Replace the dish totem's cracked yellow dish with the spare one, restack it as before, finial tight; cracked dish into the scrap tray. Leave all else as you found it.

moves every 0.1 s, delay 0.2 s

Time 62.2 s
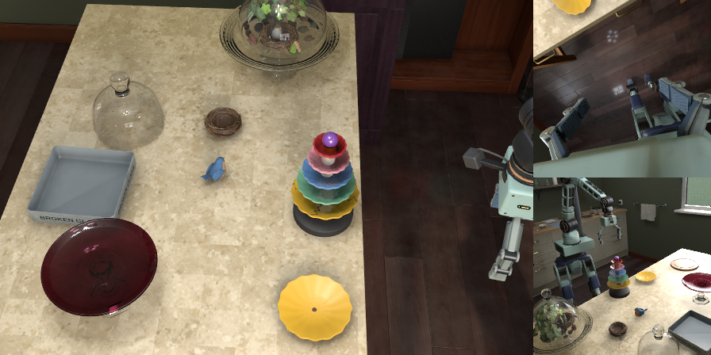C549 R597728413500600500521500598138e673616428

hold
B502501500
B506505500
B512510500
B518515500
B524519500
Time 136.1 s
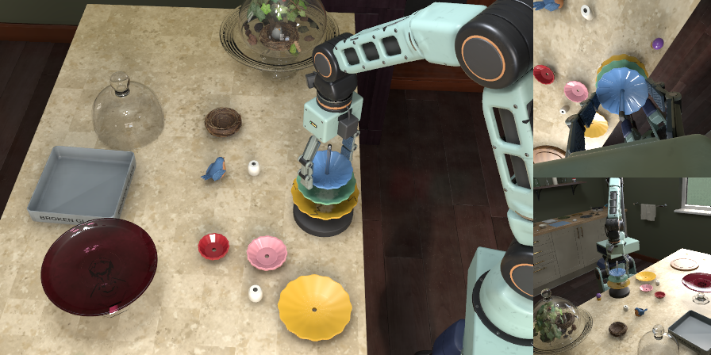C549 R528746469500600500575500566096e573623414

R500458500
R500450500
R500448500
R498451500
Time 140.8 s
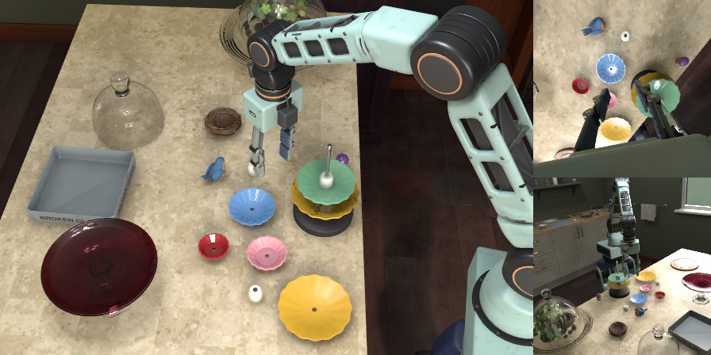C549 R505735469500600501575500566044e565627414

R538470500
R533475499
R526482500
R518492500
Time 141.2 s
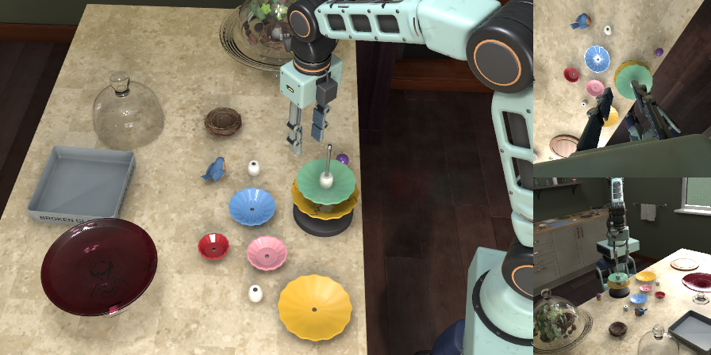C549 R523720469500600501575500566044e579620408

R510502500
R505507500
hold
R500502500
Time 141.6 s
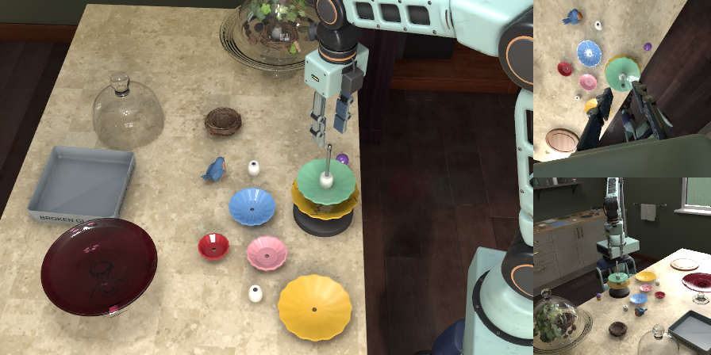C549 R528719469500600500575500566044e582618407

hold
hold
R500508500
R500517500
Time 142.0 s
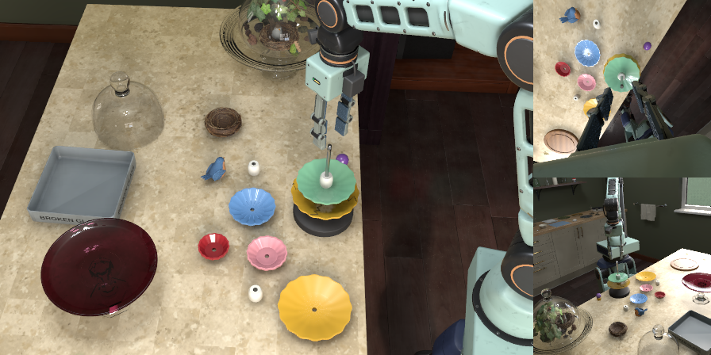C549 R528720469500600500575499566044e582618407

R500527500
R500534501
R500538501
R500539500
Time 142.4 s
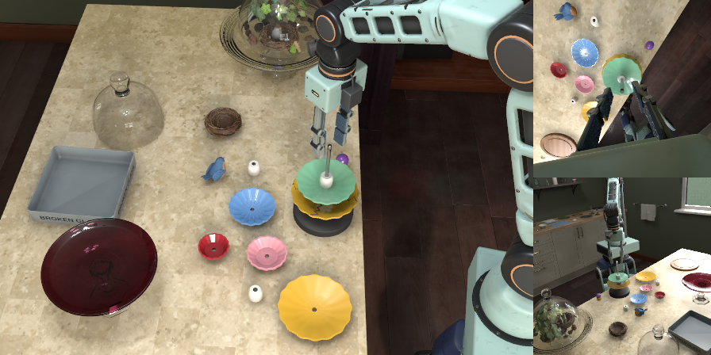C549 R528733469501600500575499566044e578620410

R500535500500500501500
R500530500
R500522500
R500514499
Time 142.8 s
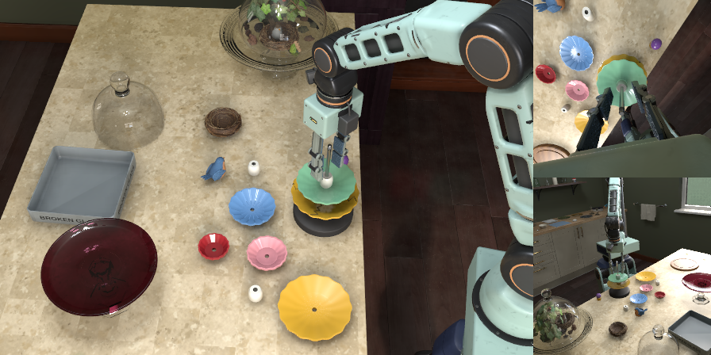C549 R528746469500600500575500566044e572624415

R500507500
hold
hold
R500499500500500500476
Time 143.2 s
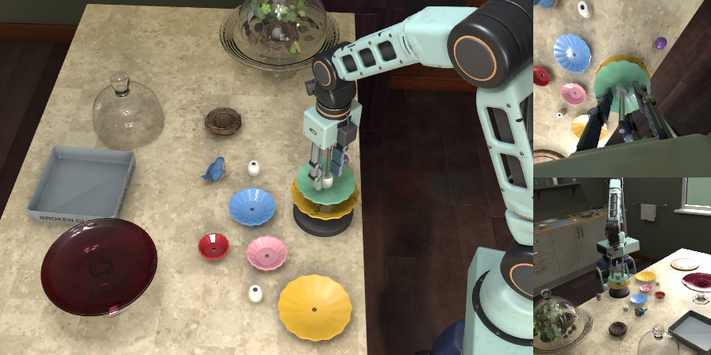C549 R528751469500600500575500566044e570625416

hold
hold
hold
hold
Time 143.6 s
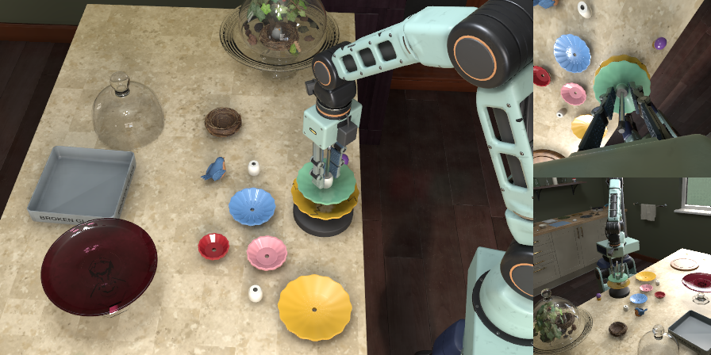C549 R528750469500600500575500566026e570625416

hold
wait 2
R500492500
R500482500
R500470500
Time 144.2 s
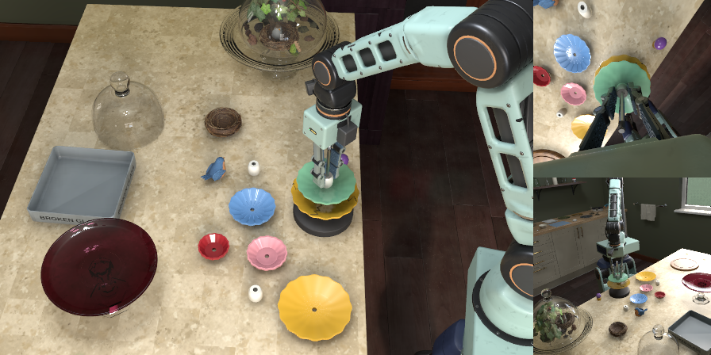C549 R528748469500600500575500566026e571624415

R500461500
R500454500
R500449500
R500449500
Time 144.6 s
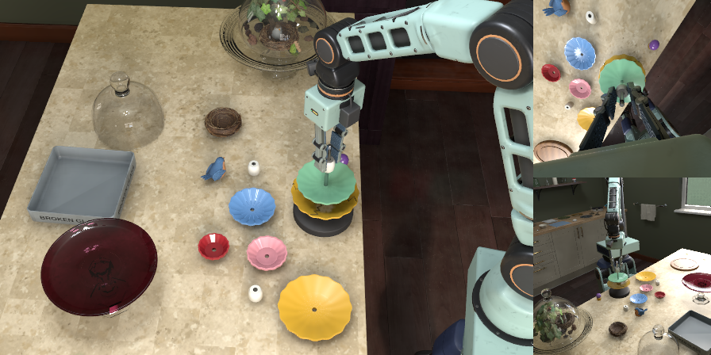C549 R528733469500600500575500566026e578620410

R500453502
R501461506
R502472511
R503489517
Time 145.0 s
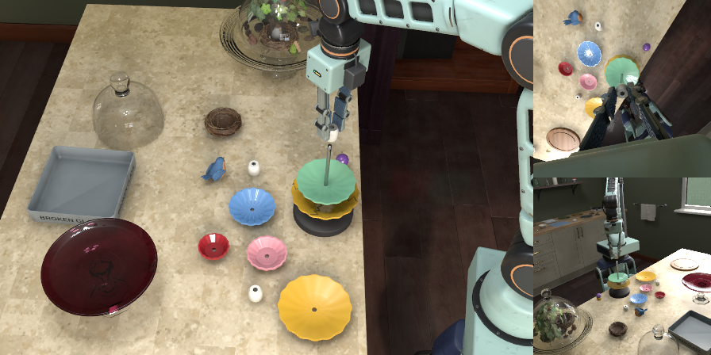C549 R529711471500600500575500566026e584618406

R504506523
R505522527
R506533530
R507540532
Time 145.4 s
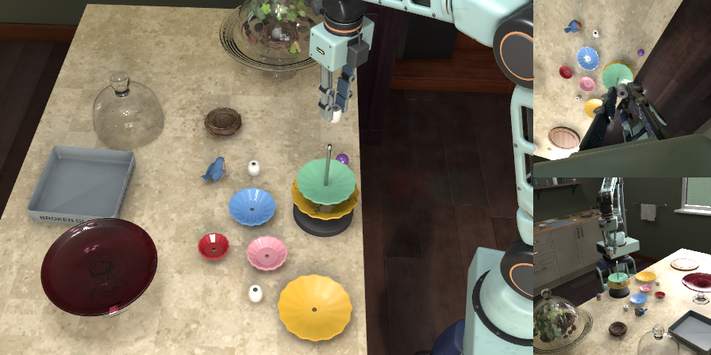C549 R530713480500600500575500566026e580620411

R507542532
R507543532
R506543532
R506542532
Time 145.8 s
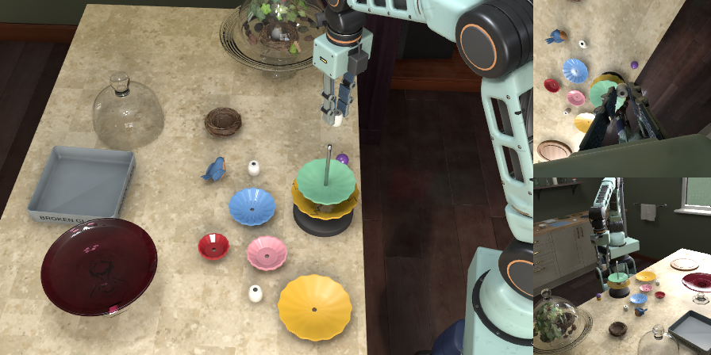C549 R533731494500600499575500566026e571627423

R507542531
R506542531
R506542531
R505541530
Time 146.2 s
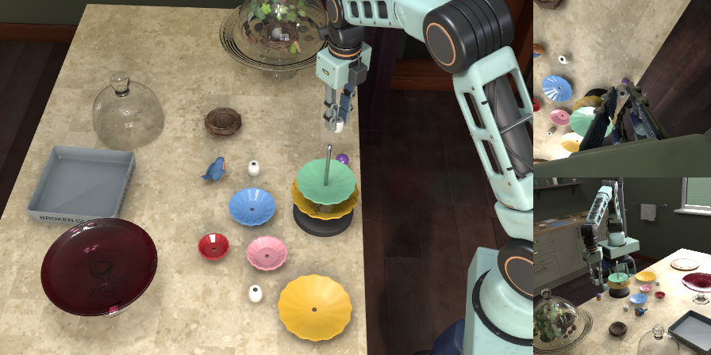C549 R536752510500600499575500566026e565638438

R505539527
R504535518
R502530509
R500522504
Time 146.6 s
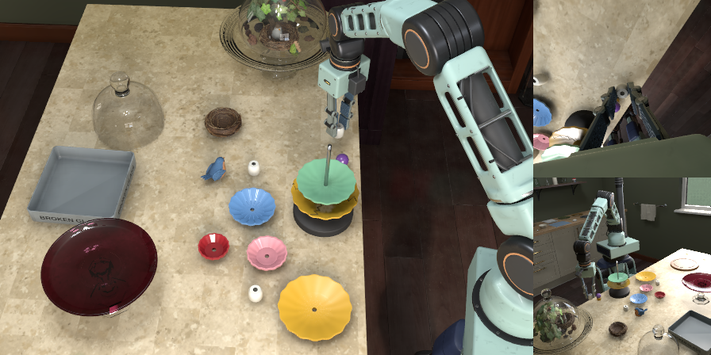C549 R538768519500600499575501566026e563650450

R500514501
R500507500
hold
hold
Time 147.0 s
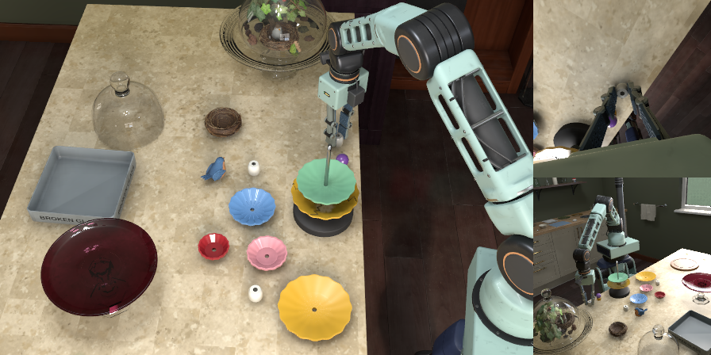C549 R538774520500600500575500566026e562654452

R500500500
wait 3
R500500500500500500514
hold
hold
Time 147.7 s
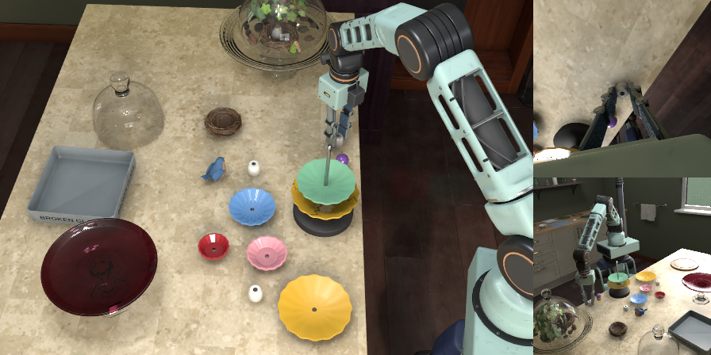C549 R538774520500600500575500566026e562654452

hold
R500496500
R500487500
R499476497
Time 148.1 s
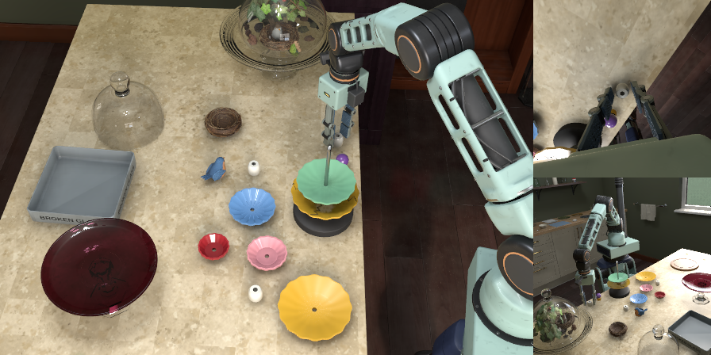C549 R538774520500600500575500566040e562654452

R498465489
R496459480
R494459469
R493461463500500499540
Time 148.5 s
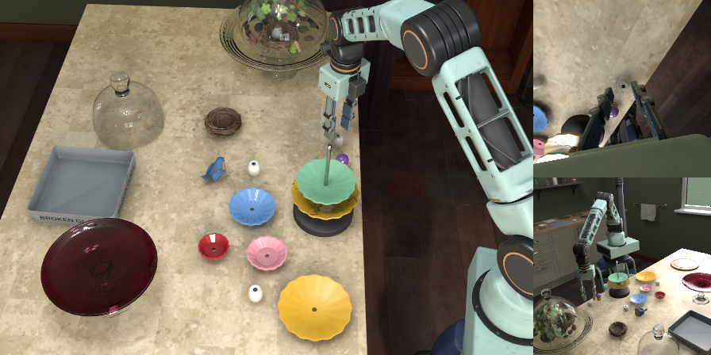C549 R537762517500600500575500566040e564644445

R492462461499500499540
R492461461499500500540
R492462461499500500540
R492462461499500500540
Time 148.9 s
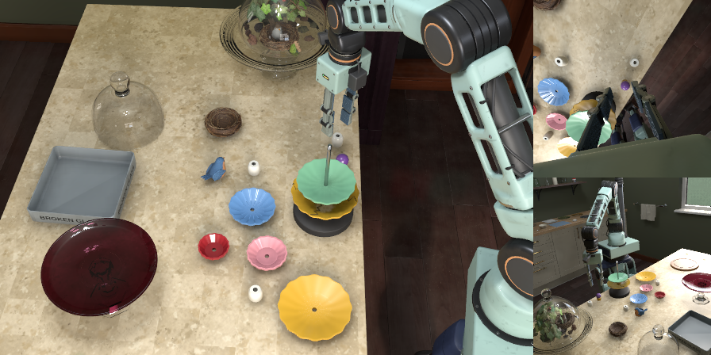C549 R534742499500600501575500566060e568631429

R492462461499500499540
R492462462499500499540
R493465465499500500535
R494471469
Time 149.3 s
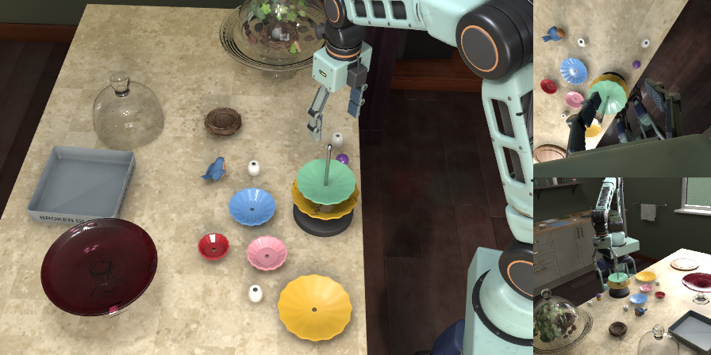C549 R531728483500600501575500566109e577622414

R495482475
R496494483
R497506490
R499511496
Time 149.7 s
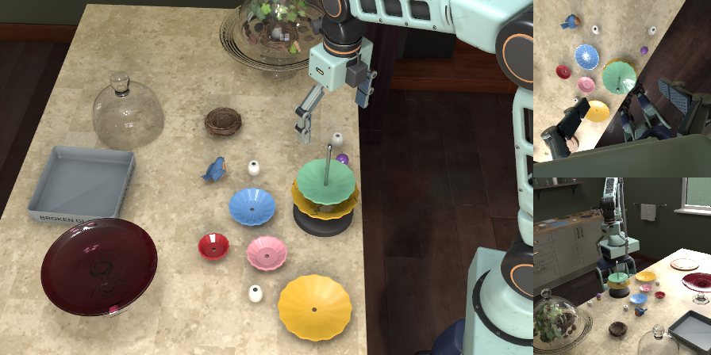C549 R529717471499600501575500566137e583618407

R499507499
hold
hold
hold
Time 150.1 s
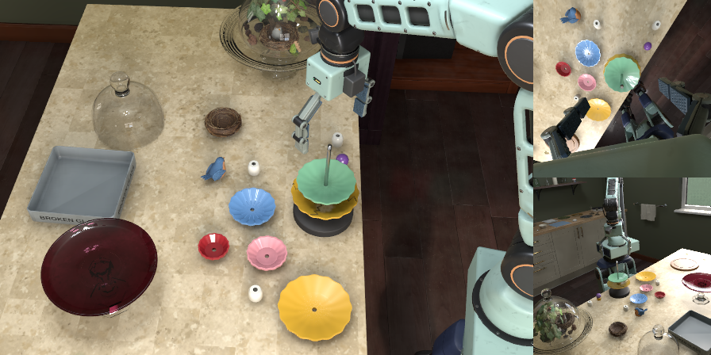C549 R528720469500600500575500566137e582618407

R500510500
R500522500
R500533500
R500540501
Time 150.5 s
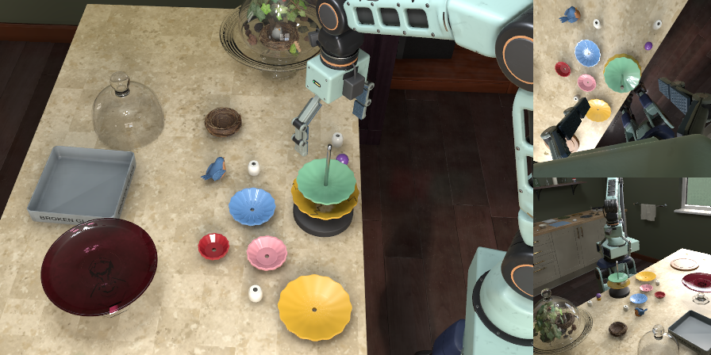C549 R528724469500600500575500566137e581619408

R500544501
R500544500
R500541500
R500538500
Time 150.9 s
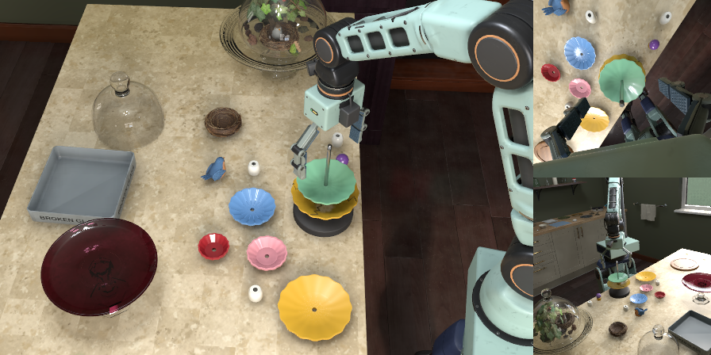C549 R528743469500600500575500566137e573623414

R500528500
R500517500
R501508499
hold
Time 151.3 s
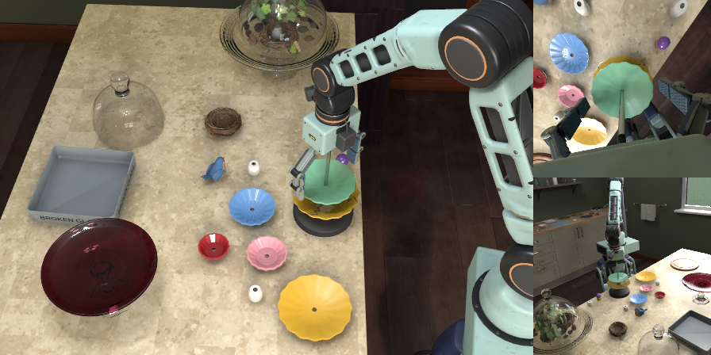C549 R528756469500600500575500566137e567627418

R500500500
R500500500500500500474
hold
hold
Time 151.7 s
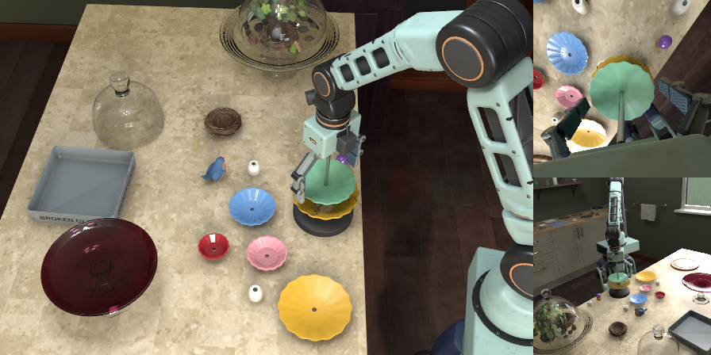C549 R528757469500600500575500566136e567627418

hold
hold
hold
hold
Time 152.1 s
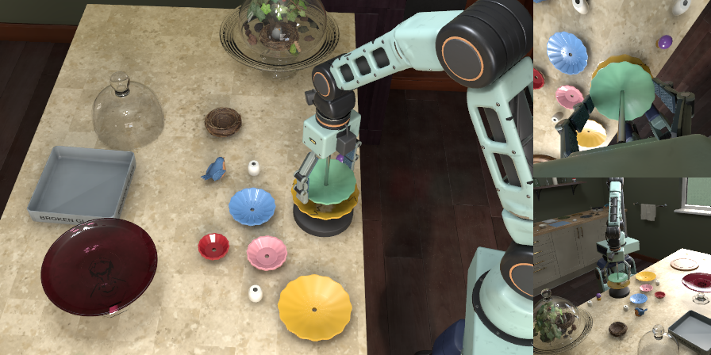C549 R528757469499600500575501566116e567627418

hold
R500492500
R500481500
R500468501
R500459500
R500451500
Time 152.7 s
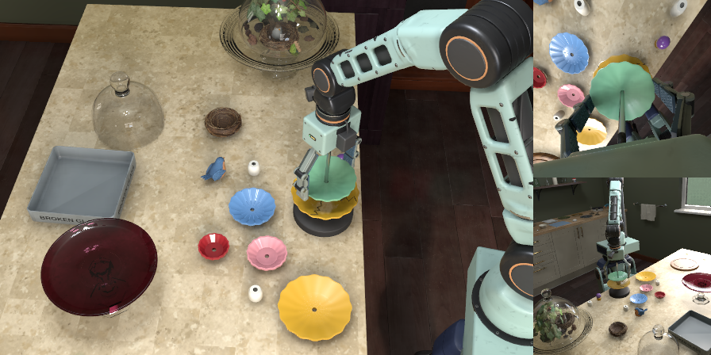C549 R528751469500600500575500566116e571624415

R500446500
R500445501
R499446502
R498452505
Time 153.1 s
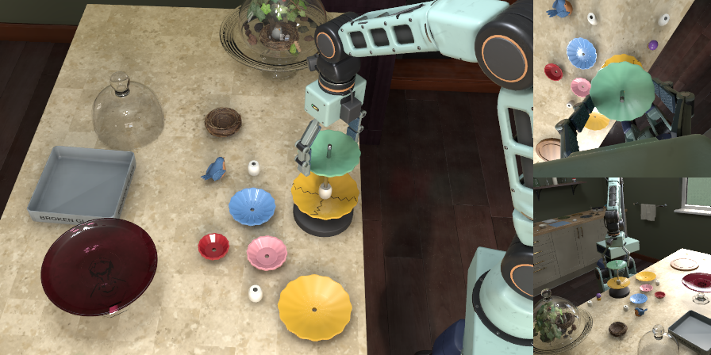C549 R528729469499600500575500566116e580619408

R496460509
R493476516
R490492522
R487510528
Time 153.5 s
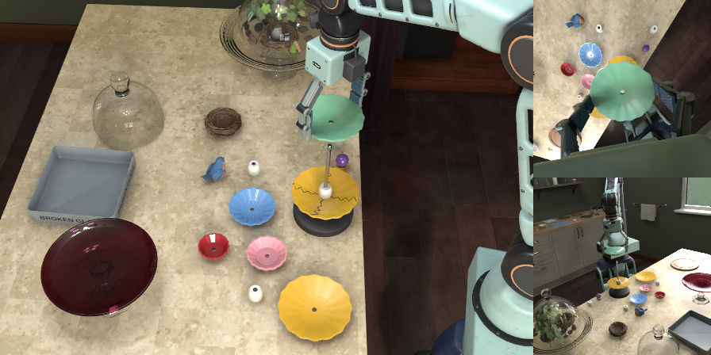C549 R527709472500600500575500566116e582619408

R486525532
R486536534501500500500
R486541532
R487544529
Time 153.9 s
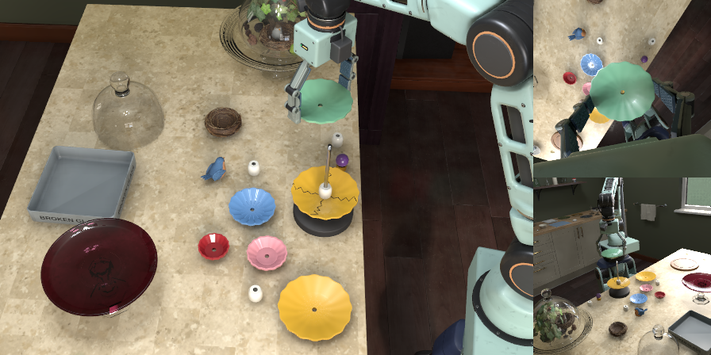C549 R521718487501600499575500566116e570625419

R488546527
R489549523
R491550520
R494552515
